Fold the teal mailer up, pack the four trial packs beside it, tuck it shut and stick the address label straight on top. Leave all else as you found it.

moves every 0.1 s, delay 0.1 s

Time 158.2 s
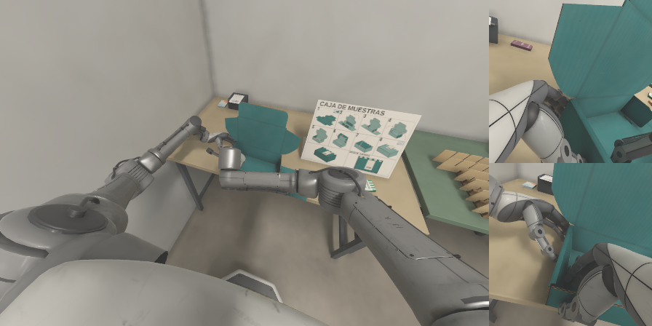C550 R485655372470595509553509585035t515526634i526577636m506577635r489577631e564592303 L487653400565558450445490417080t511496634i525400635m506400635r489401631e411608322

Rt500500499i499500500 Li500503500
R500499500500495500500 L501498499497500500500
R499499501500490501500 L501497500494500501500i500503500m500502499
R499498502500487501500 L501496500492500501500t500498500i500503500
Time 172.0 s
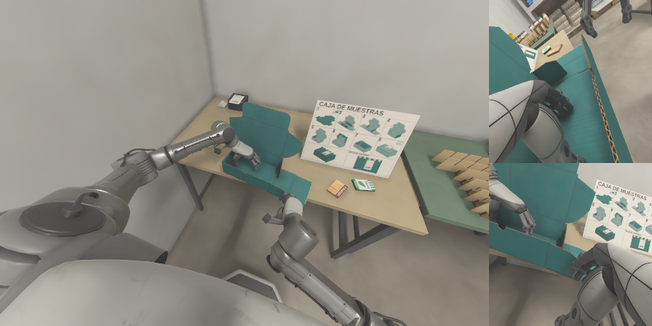C550 R536654322477593529551486585069t512508634i524594635m506593635r489594631e592642226 L503661380501600501402501519079t511497634i525401635m506402635r489401631e415603330

R509500534499501500500 Lt500499501
R508500537499501499500e501494531
R501500537499500498500i501500500 Lm499494502
R493501537 Lt500499500
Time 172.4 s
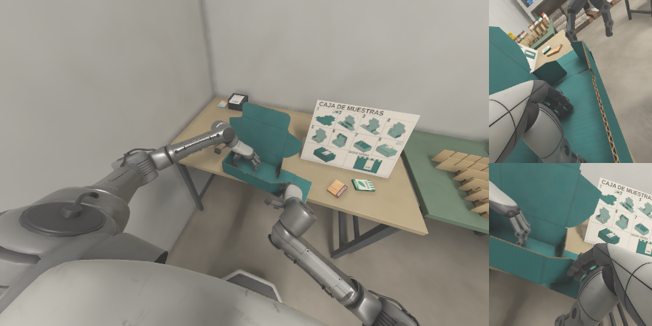C550 R539654337479594527552487585069t512508634i524592635m506594635r489594631e591640239 L503660380501600501402501519079t511497634i525401635m506402635r489401631e415603330

R482501532499500496500 Lt500498500i500502500m500498500
R473500527497500493500i501502500e474493539 Lt500494500i500505500m500501500
R466499518495500490500e468492540 Lt500489500i500507500m500503500
R462499509494500488500i500502500e463492536 Lt500490500i500505500m500502500
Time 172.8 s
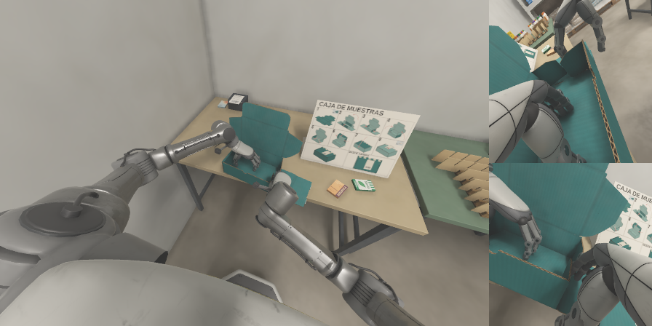C550 R529655348487597523551486585069t512508634i525593635m506594635r489594631e580637254 L503661380500600501402500519077t511496634i525403635m507402635r489401631e415603330

R461499497495500490500i500502500e464495524 Lt500493500i499503500
R467498491497500494500i500501500e472497513 Lt500495500i499501501m499500501
R494499498 Lt500497500i499501501
R523499507500499502500i500499500 Lt500498500i500500501
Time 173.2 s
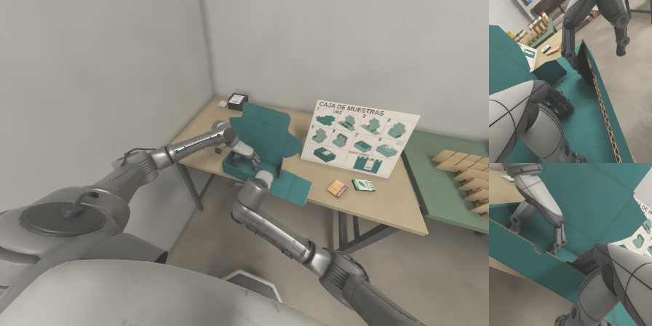C550 R518654347498598518549485586070t512508634i525596635m506594635r489594631e570636261 L503661380500600501402500519076t511494634i525403636m507402635r489401631e416603330

R538500506503499507500 Lt499500500
R537500497506500511500i500498500
R536500485507500512500e537508464
R535500476507501511500t500498500i500501500m500502500r500502500e537507457 Lt500501500m500499500
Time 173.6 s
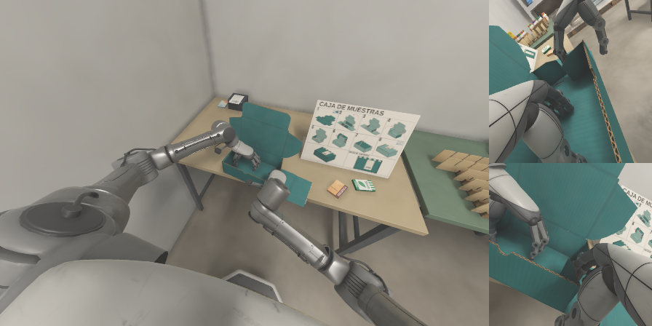C550 R532654346485596524551487585070t512508634i525594635m506594635r489594631e584638251 L503660380501600500402501519076t511495634i525403636m507402635r489401631e415603330

R526501463510505507500t499494500i500505500m500506500r500506500e524510446 Li500499499
R515502454514509504500t499491500i500509500m500509500r500509500e509513437
R508505453516511502500t499492500i500508500m500508500r500508500e499513436
R507509458516512501500e495509440
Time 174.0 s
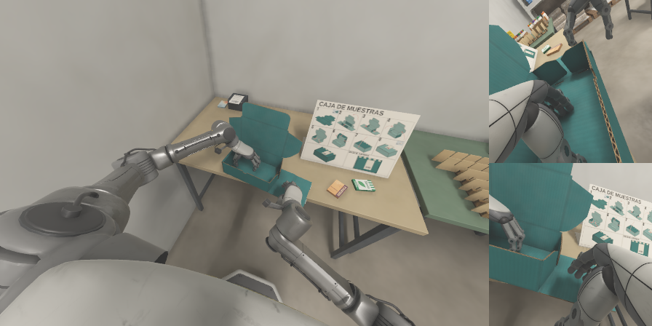C550 R540655330481588543561476576086t510500634i525602635m506602635r489603631e590643226 L503661380500600501402500519076t511495634i525403635m507402634r489401631e415603330

R507517468515513500500e491506450
R507524478514514500500e487504463
R507528484513515499500e484503472
R507530486513515499500e485503480
